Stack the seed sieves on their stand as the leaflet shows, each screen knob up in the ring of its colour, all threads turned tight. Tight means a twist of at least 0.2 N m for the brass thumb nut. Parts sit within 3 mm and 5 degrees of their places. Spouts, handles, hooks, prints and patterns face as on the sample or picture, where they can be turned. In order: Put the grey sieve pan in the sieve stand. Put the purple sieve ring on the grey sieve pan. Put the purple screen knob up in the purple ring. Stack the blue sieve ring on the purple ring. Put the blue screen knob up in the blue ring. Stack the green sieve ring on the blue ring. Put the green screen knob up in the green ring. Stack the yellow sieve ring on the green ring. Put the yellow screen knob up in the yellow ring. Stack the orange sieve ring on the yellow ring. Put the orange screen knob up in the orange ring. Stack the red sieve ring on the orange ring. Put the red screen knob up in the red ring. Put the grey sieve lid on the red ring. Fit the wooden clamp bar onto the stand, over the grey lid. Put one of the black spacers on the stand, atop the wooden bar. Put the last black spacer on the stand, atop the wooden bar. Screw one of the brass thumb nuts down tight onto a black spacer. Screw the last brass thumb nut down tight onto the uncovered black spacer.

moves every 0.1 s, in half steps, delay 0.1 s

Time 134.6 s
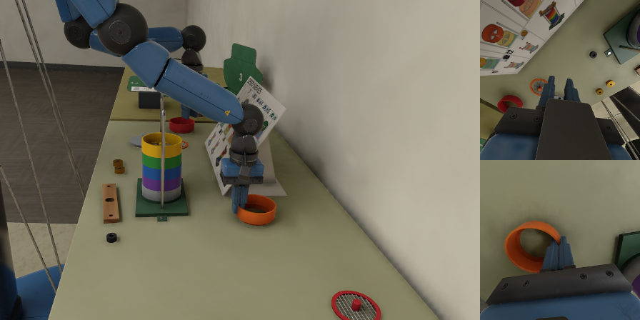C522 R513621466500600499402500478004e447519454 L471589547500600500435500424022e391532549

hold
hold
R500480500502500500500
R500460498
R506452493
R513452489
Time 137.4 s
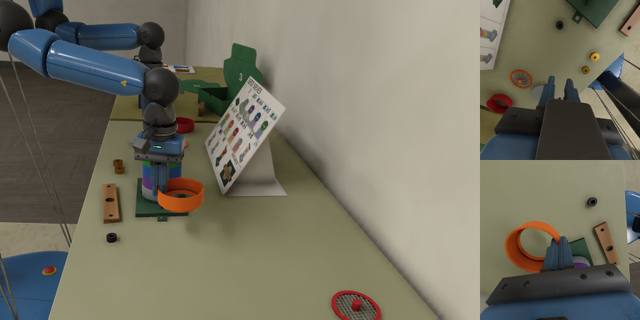C522 R465601442501600500400501504004e387522452 L441588537500600500417500444022e364532560

hold
hold
R489490501 B500500500
R465470510500502500500
R437448519500504500500
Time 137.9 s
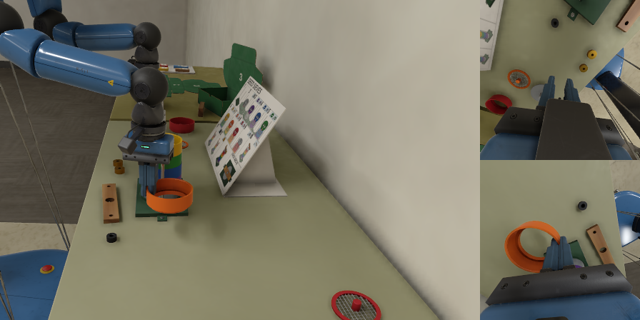C522 R461600442500600500400500506004e381525453 L441589536500600500417500445022e364532561

R423434528500504500500
R421434534500504500500
R428438541
R443442556
R455446571
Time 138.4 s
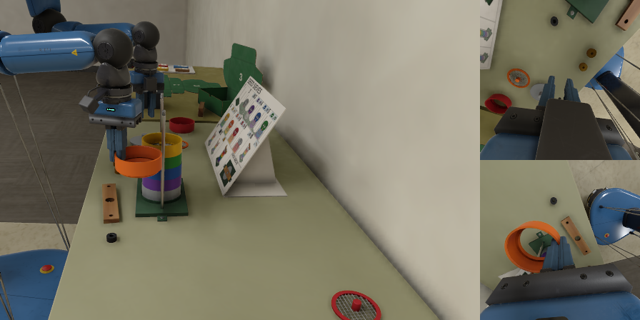C522 R441583451501600500400501509004e360532458 L440589537500600500417500445022e364532561

R478456587
R502468598500498502500
R534480595500496500500
R557494583502496500500
R559508560502496500500
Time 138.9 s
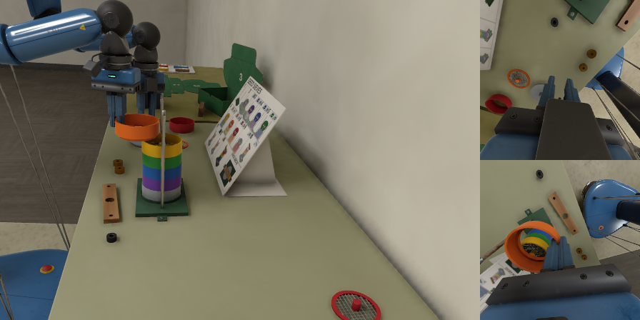C522 R442574475501600499400501507004e366531463 L440589537500600500417500445022e364532561

R548518537
R529516518
R509508506
R500504502500498498500
hold
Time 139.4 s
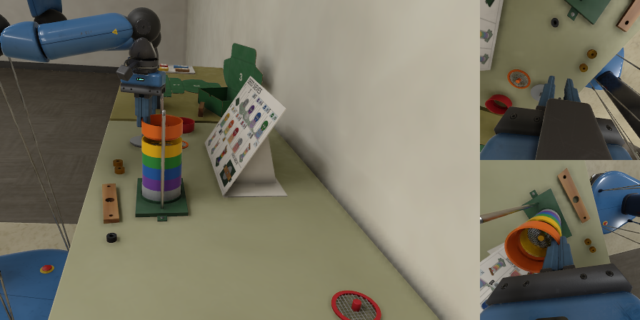C522 R450577482500600500400500505004e372528466 L440589537500600500417500445022e364532561

hold
hold
hold
hold
R500506500
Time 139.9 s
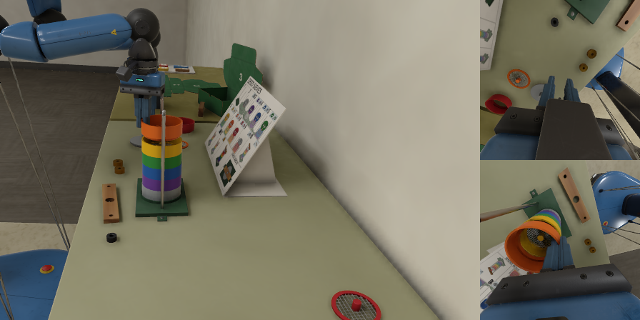C522 R450577482501600500400501504004e372528466 L440589537500600500417500445022e364532561

R502514499
R502516499
R500516500
R500512500
R500508500
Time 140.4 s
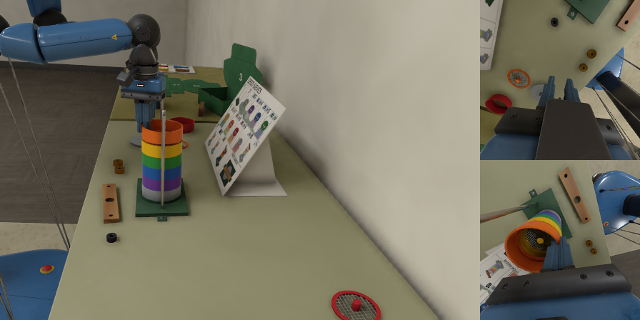C522 R451581482501600500400501504004e372528465 L440589537500600500417500445022e364532561

hold
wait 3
R500502500
hold
hold
R500504500500500502518
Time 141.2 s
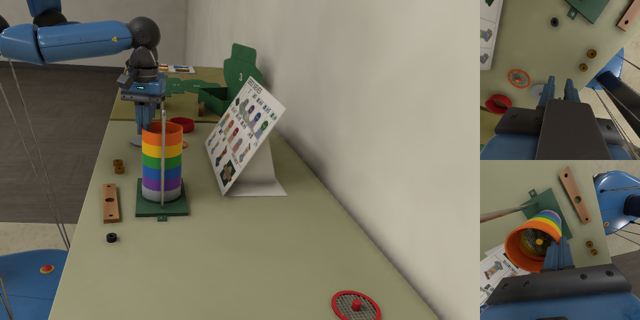C522 R451582482501600500400501505004e372528466 L440589537500600500417500445022e364532561

R500500500 L501500502500500500520
R500488500 L508508517
R500472500 L514516534
R502460500 L521524555
R497456495 L527528571
